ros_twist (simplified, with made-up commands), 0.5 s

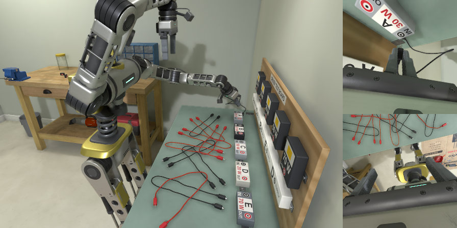R 276 45 1319, 0 0 -100, 0 -100 0, 110. L 590 476 942, 53 36 -77, -59 80 -3, 12. Base. Camera 491 -785 1474, -22 87 -44, 97 24 -3

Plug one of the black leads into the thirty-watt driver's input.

right_twist: {linear: {x: 0.000, y: 0.000, z: 0.000}, angular: {x: 0.00, y: 0.00, z: 0.00}}
right_gripper: {position: 0.110}
left_twist: {linear: {x: 0.012, y: -0.002, z: -0.040}, angular: {x: 0.17, y: -0.17, z: -0.36}}
left_gripper: {position: 0.000}
cmd_vel: {linear: {x: 0.000, y: 0.000}, angular: {z: 0.000}}
